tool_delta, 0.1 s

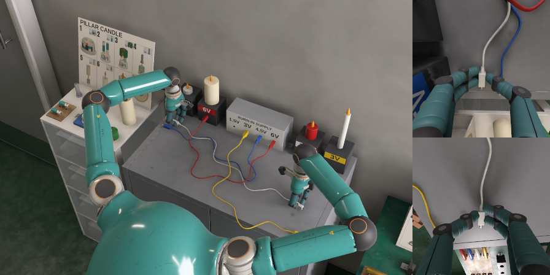R 267 1402 1017, 0 100 -4, 59 3 81, 5, tips 0 -12 144, 12 10 146, -12 11 146. L -159 1406 1430, 1 100 4, -56 4 -83, 10, tips 0 16 145, 12 -11 147, -12 -12 147. Base. Camera 1424, -2 72 69, 100 3 0

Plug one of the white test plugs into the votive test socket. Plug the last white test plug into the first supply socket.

R503505481497502485495t500518491i500483492m500484493 L500500500500500500490t500495498i500504498m500504498 B500500500
